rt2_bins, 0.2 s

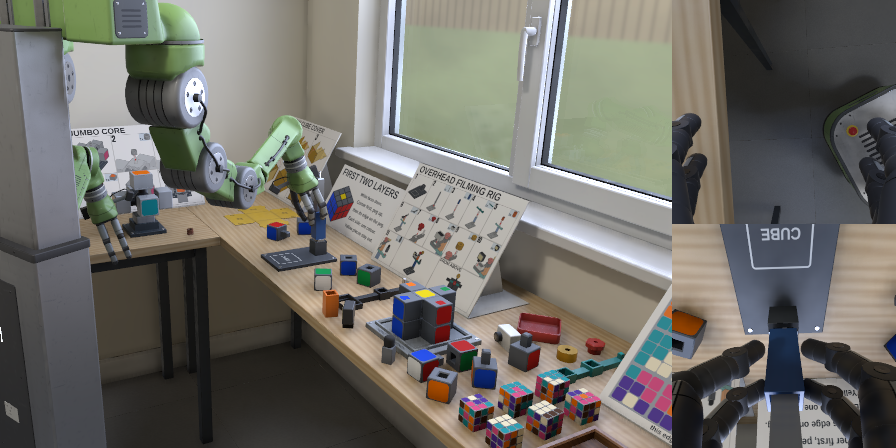R 672 -82 122, 31 -14 -94, 43 90 1, 28, tips 18 -22 147, 18 21 146, -18 20 146, -18 -20 146. L 314 307 44, 29 -8 -95, -49 -87 -8, 126, tips 18 74 147, 18 -74 147, -18 -74 147, -18 74 147. Base. Camera -747 -1162 680, 78 55 -31, 58 -81 3

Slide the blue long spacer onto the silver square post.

0 128 128 128 128 128 128 148 128 122 128 128 134 128 128 137 131 128 119 131 128 128 128 128 128 128 0 128 128 128 128 128 128 128 128 128 128 128 128 128 128 128
